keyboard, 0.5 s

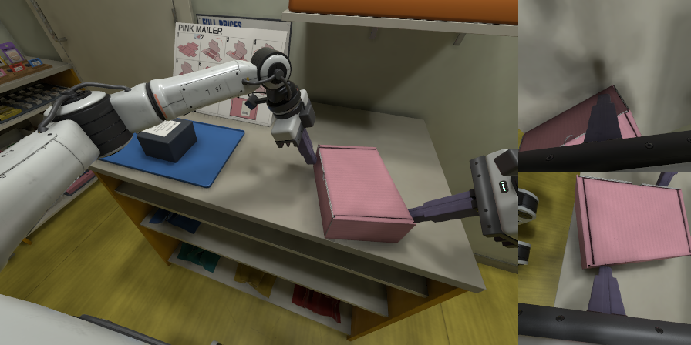R 308 359 235, -30 89 35, 33 -24 91, 0. L 136 364 414, 45 89 6, 33 -23 91, 0. Base. Head 16 45. Camera 1218, 0 71 71, 100 0 0

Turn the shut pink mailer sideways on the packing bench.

R> a20 r23 s34 L> d20 r30 w34
